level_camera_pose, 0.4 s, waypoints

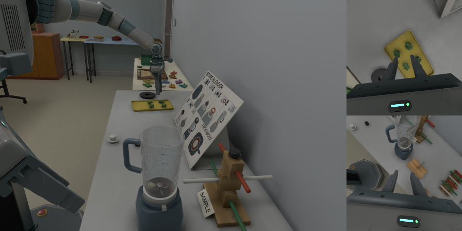R -156 276 279, 34 87 37, 73 0 -68, 44. L -61 455 1343, 9 100 -3, -17 -1 -99, 45. Base. Camera 550, 3 42 91, 100 -6 0
R461569320534587537573500432044 L485614586509600497483499401045 B500500500

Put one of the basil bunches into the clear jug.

L484621595510599498483500401045
